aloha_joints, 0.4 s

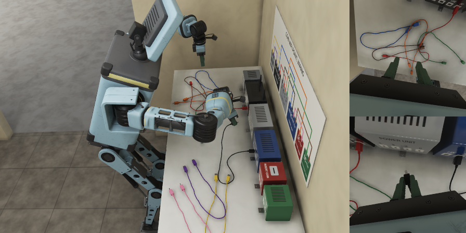R joints 109 19 -100 98 67 -71 63, 525 -21 880, 30 10 -95, 35 -94 1, 14. L joints 107 78 -70 130 94 -98 52, 376 351 1024, 8 -1 -100, 0 -100 1, 45. Torso joints 434. Base. Camera 391 -1309 2042, -10 75 -65, 99 5 -9
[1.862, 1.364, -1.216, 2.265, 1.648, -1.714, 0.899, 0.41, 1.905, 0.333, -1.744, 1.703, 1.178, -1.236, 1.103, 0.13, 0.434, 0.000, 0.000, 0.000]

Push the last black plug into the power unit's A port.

[1.858, 1.363, -1.218, 2.265, 1.646, -1.711, 0.900, 0.41, 1.836, 0.009, -1.743, 1.336, 1.143, -1.281, 1.314, 0.00, 0.435, 0.000, 0.000, 0.000]
